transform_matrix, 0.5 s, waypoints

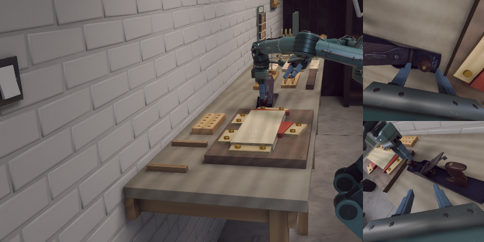R 429 -152 126, 44 63 -64, 68 -70 -22, 50. L 528 50 85, -1 -18 -98, -1 98 -18, 62. Base. Camera 247 2028 523, 31 -91 -27, -95 -30 -6
right matrix: 0.586 0.683 0.435 0.429 0.345 -0.697 0.629 -0.152 0.733 -0.219 -0.644 0.126; gripper: 0.050
left matrix: -1.000 -0.015 -0.011 0.528 -0.013 0.983 -0.182 0.050 0.014 -0.182 -0.983 0.085; gripper: 0.062
base: 0.000 0.000 0.000

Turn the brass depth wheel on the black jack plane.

right matrix: 0.650 0.330 0.685 0.466 -0.132 -0.838 0.529 -0.107 0.749 -0.434 -0.501 0.088; gripper: 0.106
left matrix: -1.000 -0.010 -0.010 0.529 -0.008 0.984 -0.181 0.048 0.011 -0.181 -0.984 0.040
